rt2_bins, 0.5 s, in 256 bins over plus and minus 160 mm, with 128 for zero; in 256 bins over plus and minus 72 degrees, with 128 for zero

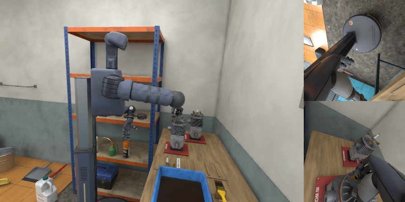R 547 137 257, 0 1 -100, 82 57 0, 2, tips 18 34 106, 18 58 107, 7 43 66, -9 40 58, -21 40 53. L 199 149 119, 26 -88 -40, 57 -20 80, 96, tips 15 12 123, 21 -106 124, 4 -106 125, -13 -107 122, -28 -104 102. Base. Camera 116 -969 602, 20 96 -18, 98 -19 5

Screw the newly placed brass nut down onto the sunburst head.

0 127 127 128 128 128 32 255 128 125 129 127 130 129 128 129 127 127 130 127 128 129 127 128 128 128 128 128 128 0 128 128 128 128 128 128 128 128 128 128 128 128 128 128 128 128 128 128
